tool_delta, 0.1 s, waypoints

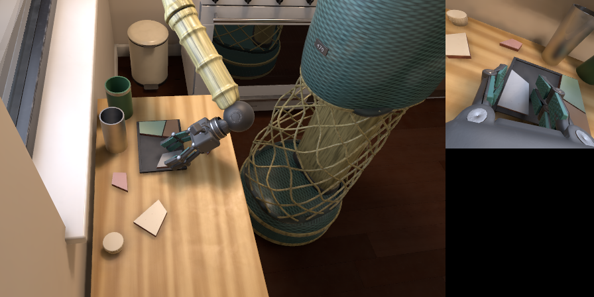R -42 883 640, -78 59 -21, -26 0 97, 59. Camera 925, 10 79 60, 99 -12 0

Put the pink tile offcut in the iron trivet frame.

R513499492501500499500
